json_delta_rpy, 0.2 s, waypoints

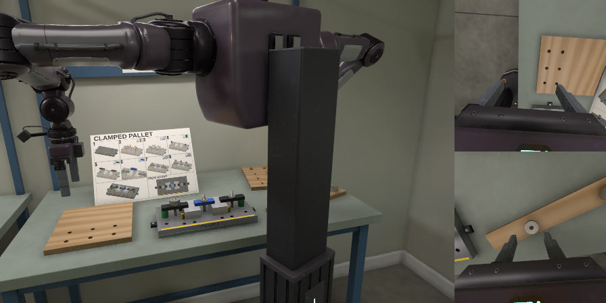R 150 -327 101, -1 0 -100, -47 -88 1, 52. L 346 409 227, 0 0 -100, 91 -40 0, 102. Base. Camera -537 547 525, 76 -59 -27, -62 -79 -2

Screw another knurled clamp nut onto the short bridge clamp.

{"right": {"position": {"x": -1.0, "y": -5.2, "z": -18.9}, "rotation": {"roll": 0.4, "pitch": -0.4, "yaw": 5.1}}, "left": {"position": {"x": 1.3, "y": -0.1, "z": -0.4}}, "base": {"forward": 0.1, "left": 0.0, "turn_left": 0.0}}
